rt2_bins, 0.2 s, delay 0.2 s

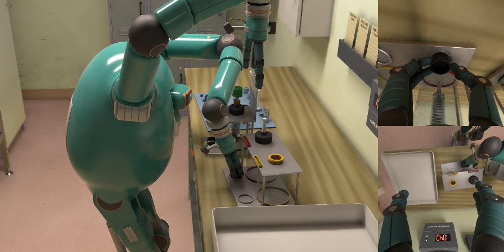R 342 -351 450, 0 0 -100, 0 100 0, 126, tips 0 -75 146, 12 74 147, -12 74 147. L 334 -152 41, 33 3 -94, -12 99 -1, 33, tips 0 25 145, 12 -25 146, -12 -24 146. Base. Camera 128 -1537 868, 3 90 -43, 100 -4 0

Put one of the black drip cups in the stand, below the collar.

0 128 128 128 128 128 128 0 128 128 128 128 128 128 128 128 128 127 128 129 128 128 128 220 128 128 128 128 128 128 128 128 128 128 128 128
